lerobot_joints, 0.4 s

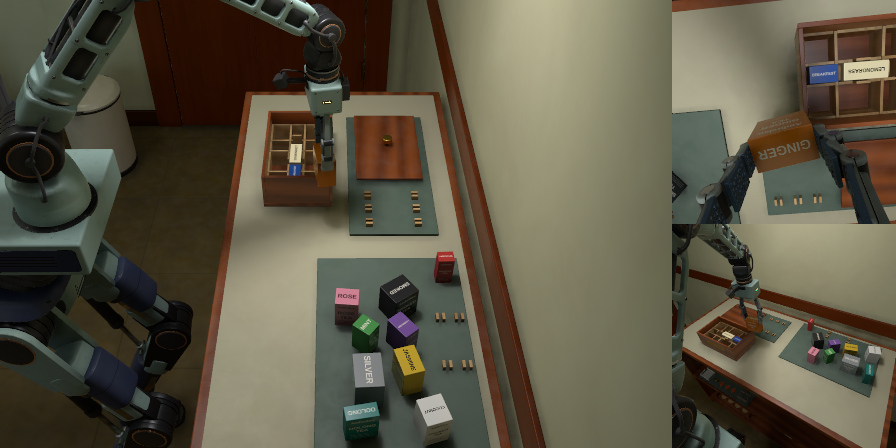R joints -16 34 8 93 -6 54 17, 524 198 193, 1 -1 -100, -16 99 -1, 66. Torso joints 370. Base. Camera 528 -906 1077, 1 71 -71, 100 -1 1
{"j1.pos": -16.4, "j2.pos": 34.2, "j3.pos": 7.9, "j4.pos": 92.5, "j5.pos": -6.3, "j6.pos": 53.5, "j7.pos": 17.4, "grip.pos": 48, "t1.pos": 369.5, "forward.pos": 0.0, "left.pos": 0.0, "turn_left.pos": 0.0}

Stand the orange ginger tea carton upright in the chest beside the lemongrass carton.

{"j1.pos": -27.1, "j2.pos": 31.7, "j3.pos": 7.3, "j4.pos": 97.2, "j5.pos": -5.4, "j6.pos": 51.3, "j7.pos": 34.6, "grip.pos": 40, "t1.pos": 369.5, "forward.pos": -0.2, "left.pos": 0.1, "turn_left.pos": 0.0}
